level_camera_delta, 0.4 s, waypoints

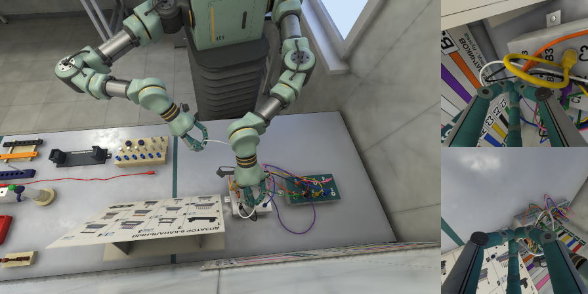R -72 628 327, 54 79 -29, 69 -61 -38, 4, tips 0 -8 142, 11 3 143, -11 4 143. L 104 657 134, 19 79 -58, -29 61 74, 1, tips 0 7 147, 8 -5 147, -8 -5 147. Base. Camera 777, 0 89 45, 100 0 0

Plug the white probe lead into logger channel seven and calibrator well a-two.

R500500500500500500508t500501500i472497481m528497482 L498515504500500500499t500491497i490506497m510506497 B500500500
